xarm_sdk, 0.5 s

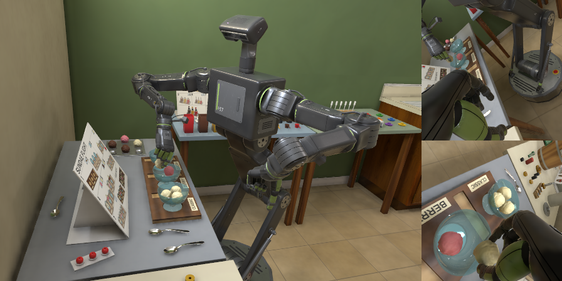R 341 -120 129, 24 -22 -95, 21 96 -18, 24, tips 16 19 124, 15 72 125, 7 45 63, -10 43 56, -22 42 51. L 333 417 232, 0 0 -100, 41 91 0, 28, tips 15 -17 124, 16 -77 125, 6 -44 74, -10 -40 66, -21 -39 59. Base. Camera 989 891 722, -62 -69 -38, -76 64 8
right.set_servo_cartesian([341.4, -119.8, 128.8, -169.4, 15.8, 170.8])
right.set_gripper_position(212)
right.move_thumb(15.9, 19.4, 124.5)
right.move_index(15.4, 71.5, 125.4)
right.move_middle(6.6, 45.2, 62.5)
right.move_ring(-10.3, 42.7, 56.0)
right.move_little(-22.0, 41.6, 50.7)
left.set_servo_cartesian([332.6, 417.5, 232.3, -179.9, 0.2, 156.0])
left.set_gripper_position(252)
left.move_thumb(15.4, -16.7, 124.4)
left.move_index(15.5, -76.6, 125.4)
left.move_middle(6.4, -43.6, 74.3)
left.move_ring(-9.5, -40.3, 65.6)
left.move_little(-21.4, -39.4, 59.4)
base.move(0.0, 0.0, 0.0)

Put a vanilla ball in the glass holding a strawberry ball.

right.set_servo_cartesian([338.7, -118.2, 98.4, -169.4, 15.8, 170.8])
right.set_gripper_position(78)
right.move_thumb(17.1, 31.5, 122.5)
right.move_index(16.1, 59.9, 123.3)
right.move_middle(6.6, 44.4, 63.1)
right.move_ring(-10.7, 42.2, 55.7)
right.move_little(-21.6, 41.6, 50.6)
left.set_servo_cartesian([332.4, 417.4, 232.4, -180.0, 0.2, 156.0])
left.set_gripper_position(250)
left.move_thumb(15.4, -16.5, 124.4)
left.move_index(15.5, -76.7, 125.4)
left.move_middle(6.5, -43.6, 73.8)
left.move_ring(-9.5, -40.3, 65.7)
left.move_little(-21.0, -39.4, 59.5)
